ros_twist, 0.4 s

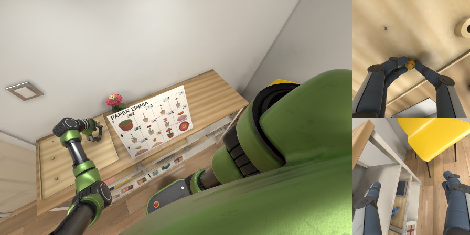R 201 -598 800, 37 -68 -63, -92 -20 -33, 126, tips 0 -75 146, 12 74 147, -12 74 147. L 627 225 886, -3 3 -100, 68 -73 -4, 14, tips 0 16 145, 12 -16 146, -12 -14 146. Base. Camera 93 -33 1660, 46 -26 -85, -48 -88 0

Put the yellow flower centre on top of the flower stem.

right_twist: {linear: {x: 0.000, y: 0.000, z: 0.000}, angular: {x: 0.00, y: 0.00, z: 0.00}}
right_gripper: {position: 0.126}
right_thumb: {thumb_x: 0.000, thumb_y: 0.000, thumb_z: 0.000}
right_index: {index_x: 0.000, index_y: 0.000, index_z: 0.000}
right_middle: {middle_x: 0.000, middle_y: 0.000, middle_z: 0.000}
left_twist: {linear: {x: 0.010, y: -0.014, z: 0.085}, angular: {x: 0.00, y: 0.00, z: 0.01}}
left_gripper: {position: 0.000}
left_thumb: {thumb_x: 0.000, thumb_y: 0.000, thumb_z: 0.000}
left_index: {index_x: 0.000, index_y: 0.000, index_z: 0.000}
left_middle: {middle_x: 0.000, middle_y: 0.000, middle_z: 0.000}
cmd_vel: {linear: {x: 0.000, y: 0.000}, angular: {z: 0.000}}
